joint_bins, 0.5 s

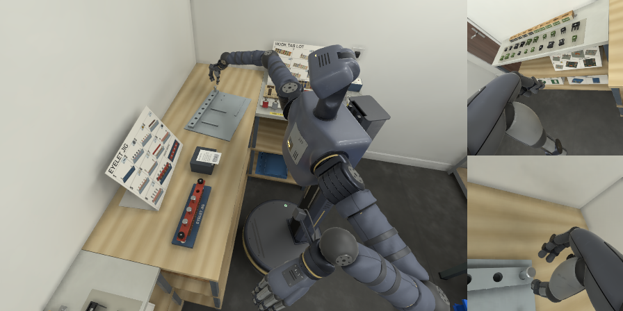R joints 69 93 -94 51 92 -37 25, 331 -861 111, 0 0 -100, 50 -87 0, 36, tips 15 21 125, 24 72 126, 6 73 125, -10 40 66, -21 40 59. L joints 126 111 -89 136 -98 94 -144, 327 442 316, 0 0 -100, -97 -26 0, 96, tips 15 12 123, 21 -106 124, 4 -106 125, -13 -107 122, -28 -104 102. Torso joints 699. Base. Camera 475 560 990, -13 -64 -76, -98 17 2

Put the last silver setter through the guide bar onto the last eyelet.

113 116 112 115 154 150 122 97 128 128 128 128 128 128 128 128 128 128 128 128 128 128 128 128 128 128 128 128 128 128 255 128 128 128 128 128 128 128 128 128 128 128 128 128 128 128 128 128 128 128
